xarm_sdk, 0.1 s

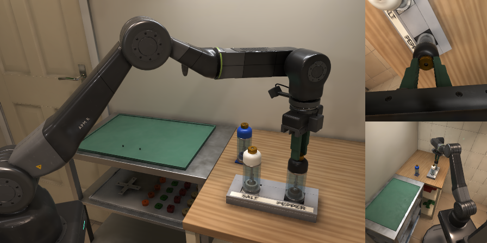R 758 -31 172, 0 0 -100, 87 50 0, 23. Base. Camera 364 -651 603, 14 89 -43, 98 -19 -7
arm.set_servo_cartesian([758.0, -30.7, 172.0, 179.9, 0.0, 120.0])
arm.set_gripper_position(181)
base.move(0.0, 0.0, 0.0)

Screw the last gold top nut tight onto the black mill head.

arm.set_servo_cartesian([757.9, -30.8, 168.3, 180.0, 0.0, 92.5])
arm.set_gripper_position(0)
base.move(-0.2, 0.0, 0.0)
